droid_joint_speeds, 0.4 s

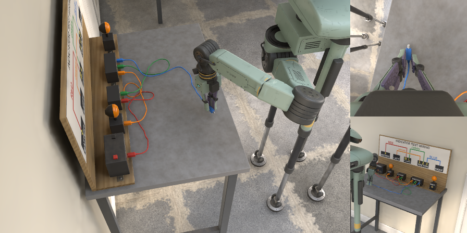R joints -84 107 71 137 67 97 12, 513 86 892, -5 12 -99, 92 39 1, 12. Torso joints 588. Base. Camera 763 974 1963, -8 -62 -78, -98 17 -3

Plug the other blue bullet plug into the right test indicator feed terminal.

[0.80, 0.15, -0.02, -0.37, -0.07, 0.06, 0.39, 1.00, 0.000, 0.000, 0.000, 0.000]
